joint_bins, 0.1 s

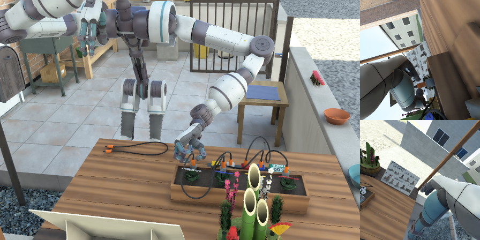R joints 120 21 -63 112 70 -114 81, 598 69 566, 1 0 -100, 100 0 1, 119, tips 21 -14 152, 30 130 154, 6 130 155. L joints 46 81 -62 119 -47 -36 46, 663 437 133, 83 47 -30, -51 85 -11, 14, tips 23 -33 133, 26 -79 135, 9 -55 83. Torso joints 499. Camera 1709 598 926, -85 -17 -50, -19 98 -2

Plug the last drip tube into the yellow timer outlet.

128 128 128 128 128 128 128 255 128 128 128 128 128 128 128 128 128 128 128 128 128 128 128 128 57 128 131 128 127 125 128 128 127 131 128
